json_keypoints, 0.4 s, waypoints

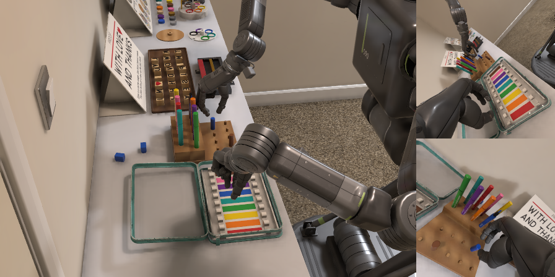R 475 -133 80, 0 0 -100, 100 5 0, 19, tips 15 30 124, 24 64 125, 6 63 126, -10 40 66, -22 39 59. L 464 263 133, 17 1 -98, -4 100 0, 20, tips 15 -29 125, 24 -64 125, 6 -64 125, -10 -41 66, -21 -39 60. Base. Camera 574 1014 851, -6 -79 -61, -100 8 -1
{"right": {"points": [474.8, -132.6, 200.2, 455.1, -134.1, 80.2, 494.3, -132.1, 80.2], "thumb": [15.1, 29.5, 124.0], "index": [24.1, 64.1, 124.9], "middle": [6.2, 63.5, 125.7], "ring": [-10.1, 39.9, 65.9], "little": [-21.8, 39.4, 59.2]}, "left": {"points": [443.1, 261.9, 251.4, 463.1, 283.0, 133.3, 464.8, 243.3, 133.2], "thumb": [15.3, -29.3, 124.6], "index": [23.7, -64.4, 125.5], "middle": [6.1, -63.8, 125.4], "ring": [-10.2, -40.7, 66.2], "little": [-20.8, -38.9, 59.7]}, "base": [0.0, 0.0, 0.000]}

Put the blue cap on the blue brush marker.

{"right": {"points": [473.0, -133.1, 165.4, 460.3, -134.2, 45.4, 486.3, -132.9, 45.4], "thumb": [15.2, 36.3, 124.1], "index": [24.2, 57.2, 125.0], "middle": [6.2, 54.9, 125.0], "ring": [-10.2, 40.1, 65.4], "little": [-21.5, 39.4, 59.3]}, "left": {"points": [442.4, 262.0, 251.8, 462.4, 282.8, 133.7, 464.1, 243.5, 133.6], "thumb": [15.3, -29.4, 124.7], "index": [23.8, -64.2, 125.1], "middle": [6.1, -63.1, 124.9], "ring": [-10.3, -40.4, 65.8], "little": [-21.1, -38.8, 59.5]}, "base": [-0.2, 0.2, 0.000]}
